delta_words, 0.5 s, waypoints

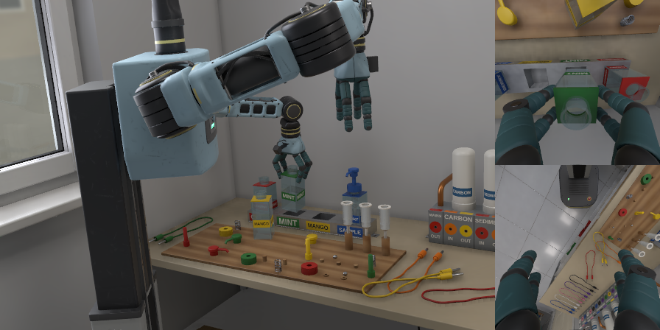R 197 225 1245, 0 100 0, 2 0 100, 112, tips 19 -66 131, 19 66 131, -19 66 131, -19 -66 131. L 100 510 1910, -2 99 15, -80 -10 59, 50, tips 19 31 131, 19 -35 131, -19 -34 131, -19 32 131. Base. Camera 1482, -2 24 97, 100 8 0

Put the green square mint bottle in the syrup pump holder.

R right 0 tipaway 0 L right 1 down 7 away 1 tipaway 0 close 15t500484496i500526493m500526493r500475493 B500500500
